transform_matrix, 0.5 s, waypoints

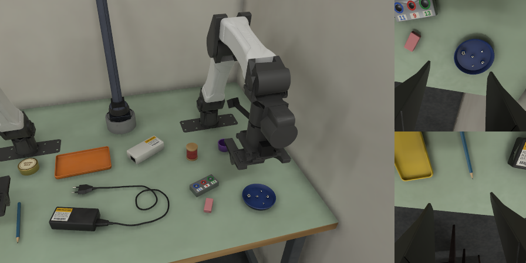R 399 -299 127, -2 0 -100, -6 100 0, 75. L 398 297 128, 1 -3 -100, 2 100 -3, 75. Camera 962 18 684, -77 20 -61, 25 97 0
right matrix: -0.998 -0.058 -0.021 0.399 -0.058 0.998 -0.001 -0.299 0.021 0.001 -1.000 0.127; gripper: 0.075
left matrix: -1.000 0.016 0.007 0.398 0.016 0.999 -0.029 0.297 -0.007 -0.029 -1.000 0.128; gripper: 0.075

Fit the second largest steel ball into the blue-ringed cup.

left matrix: -1.000 0.016 0.007 0.405 0.016 0.999 -0.029 0.307 -0.007 -0.029 -1.000 0.119; gripper: 0.020
